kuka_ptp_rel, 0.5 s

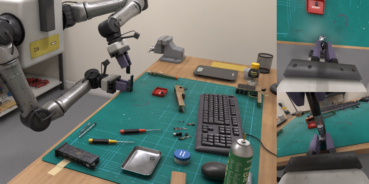R joints 13 -7 -65 102 -74 -74 66, 427 110 22, 100 -9 0, -9 -100 0, 20. L joints 108 36 -110 137 63 -77 100, 422 110 125, 50 -5 -87, -9 -100 0, 16. Torso joints 331. Base. Camera 919 -1139 554, -30 87 -38, 94 34 5

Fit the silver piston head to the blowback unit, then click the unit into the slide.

R: PTP_REL {A1 -0.01, A2 0.05, A3 0.02, A4 0.06, A5 0.02, A6 0.01, A7 -0.02}
R: GRIP(8.9)
L: PTP_REL {A1 -1.38, A2 -0.43, A3 -0.82, A4 0.00, A5 -2.08, A6 -0.17, A7 0.85}
L: GRIP(7.2)
